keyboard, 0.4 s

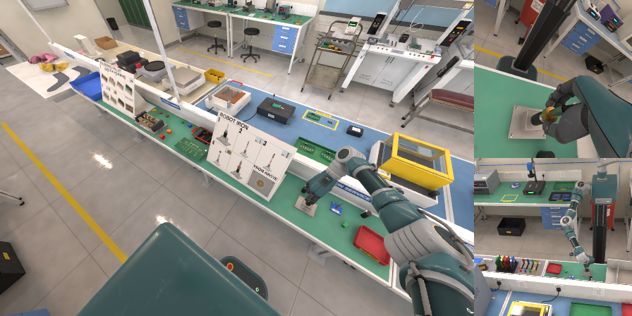R 331 656 269, 0 100 0, -82 -1 -57, 21, tips 14 28 124, 23 64 125, 6 65 125, -10 43 56, -22 42 51. Base. Camera 756, 0 80 60, 100 0 0

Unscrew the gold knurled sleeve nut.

> z6 thumb 1 -4 0 index 0 5 0 middle 0 6 0
